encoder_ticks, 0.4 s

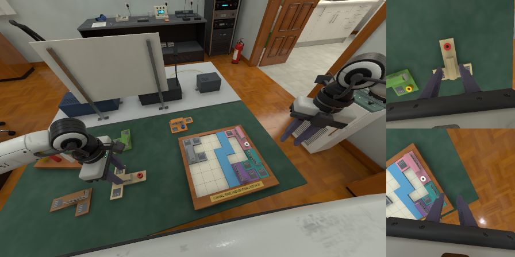R joints 111 87 -111 119 -89 90 -116, 349 -410 948, 0 0 -100, -54 -84 0, 34. L joints 68 58 -84 121 -107 84 154, 368 236 844, 0 -1 -100, -100 -2 0, 46. Torso joints 378. Base. Camera 145 -12 1341, 62 -11 -77, -17 -99 0
3315,3043,784,3404,1034,3070,729,34,2817,2713,1090,3430,834,3007,3802,46,378,0,0,2048

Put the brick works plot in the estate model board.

3316,3042,784,3405,1034,3071,730,34,2817,2726,1083,3432,828,3001,3823,46,377,0,0,2048
